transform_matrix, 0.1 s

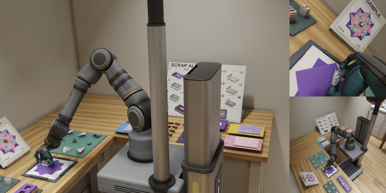R 494 77 0, 0 2 -100, 98 -19 -1, 29, tips 13 11 91, 13 69 91, 5 37 59. Base. Camera -411 1059 734, 38 -86 -34, -92 -39 -5
matrix: 0.194 0.981 -0.002 0.494 0.981 -0.194 0.019 0.077 0.018 -0.005 -1.000 0.000; gripper: 0.029; thumb: 0.013 0.011 0.091; index: 0.013 0.069 0.091; middle: 0.005 0.037 0.059
base: 0.000 0.000 0.000

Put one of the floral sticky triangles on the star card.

matrix: 0.194 0.981 -0.010 0.494 0.981 -0.194 0.017 0.076 0.014 -0.013 -1.000 0.001; thumb: 0.013 0.011 0.090; index: 0.013 0.068 0.091; middle: 0.005 0.037 0.062
